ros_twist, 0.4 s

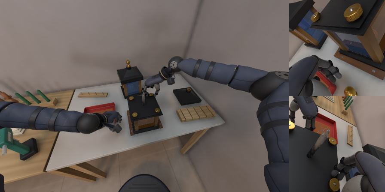R 560 -40 180, 0 0 -100, 19 98 0, 31, tips 15 23 125, 24 70 125, 6 70 125, -10 40 66, -22 39 59. L 411 161 77, 0 0 -100, -97 26 0, 40, tips 15 -19 124, 24 -74 125, 6 -74 125, -10 -40 66, -21 -39 60. Base. Head 0 45. Camera 132 0 590, 71 0 -70, 0 -100 0

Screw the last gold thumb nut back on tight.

right_twist: {linear: {x: 0.000, y: 0.000, z: -0.001}, angular: {x: 0.00, y: -0.02, z: 1.91}}
right_gripper: {position: 0.031}
right_thumb: {thumb_x: 0.000, thumb_y: 0.000, thumb_z: 0.000}
right_index: {index_x: 0.000, index_y: 0.000, index_z: 0.000}
right_middle: {middle_x: 0.000, middle_y: 0.000, middle_z: 0.000}
right_ring: {ring_x: 0.000, ring_y: 0.000, ring_z: 0.000}
right_little: {little_x: 0.000, little_y: 0.000, little_z: 0.000}
left_twist: {linear: {x: 0.000, y: 0.000, z: 0.000}, angular: {x: 0.00, y: 0.00, z: 0.00}}
left_gripper: {position: 0.039}
left_thumb: {thumb_x: 0.000, thumb_y: 0.000, thumb_z: 0.000}
left_index: {index_x: 0.000, index_y: 0.000, index_z: 0.000}
left_middle: {middle_x: 0.000, middle_y: 0.000, middle_z: 0.000}
left_ring: {ring_x: 0.000, ring_y: 0.000, ring_z: 0.000}
left_little: {little_x: 0.000, little_y: 0.000, little_z: 0.000}
cmd_vel: {linear: {x: 0.000, y: 0.000}, angular: {z: 0.000}}
head: {pan: 0.00, tilt: 0.00}
